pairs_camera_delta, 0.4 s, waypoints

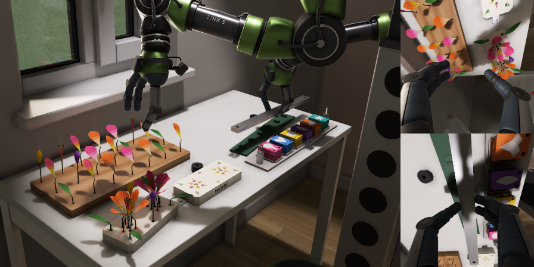R 228 -75 1401, -4 90 43, 75 31 -58, 22, tips 0 -19 145, 12 20 146, -12 20 146. L -133 -43 987, -31 84 46, 45 55 -70, 64, tips 0 41 146, 12 -40 147, -12 -40 147. Base. Camera 608, 4 -90 -43

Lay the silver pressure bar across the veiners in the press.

R: position x=+63 y=+18 z=-50 rotation rx=-0.2 ry=+0.0 rz=-0.1 grip=-15 thumb thumb_x=+0 thumb_y=+12 thumb_z=-5 index index_x=+0 index_y=-13 index_z=-5 middle middle_x=+0 middle_y=-10 middle_z=-3 | L: position x=+0 y=+0 z=+0 rotation rx=+0.1 ry=+0.0 rz=-0.1 grip=+1 thumb thumb_x=+0 thumb_y=-1 thumb_z=+0 index index_x=+0 index_y=+0 index_z=+0 middle middle_x=+0 middle_y=+0 middle_z=+0 | base forward=+0 left=+0 turn_left=+0.0
